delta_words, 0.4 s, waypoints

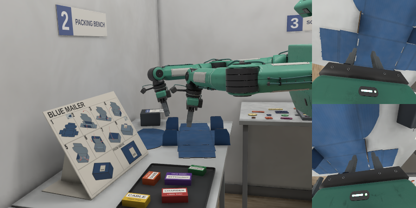R 43 348 1581, 24 97 -4, 9 2 100, 45. L 134 349 1366, -16 99 7, 8 -5 100, 45. Base. Camera 449, -1 19 98, 100 4 0

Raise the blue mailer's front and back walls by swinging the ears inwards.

R left 9 up 1 away 10 tipaway 1 tipright 5 L right 143 up 1 near 34 tipnear 1 ccw 1 tipleft 15 B500500500
